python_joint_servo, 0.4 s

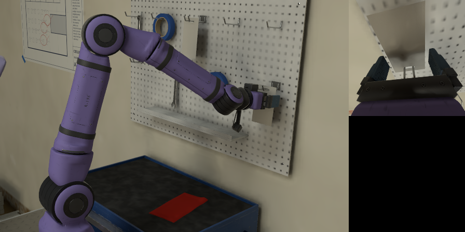R joints 6 9 -21 114 131 39 -137, 855 -268 433, 99 3 -11, -3 100 1, 94. Camera -323 -1103 741, 66 71 -26, 74 -68 3
arm.servo_j([0.109, 0.160, -0.360, 1.995, 2.279, 0.677, -2.392])
arm.gripper.move(0.094)

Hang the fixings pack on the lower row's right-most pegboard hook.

arm.servo_j([0.128, 0.043, -0.382, 2.132, 2.236, 0.707, -2.411])
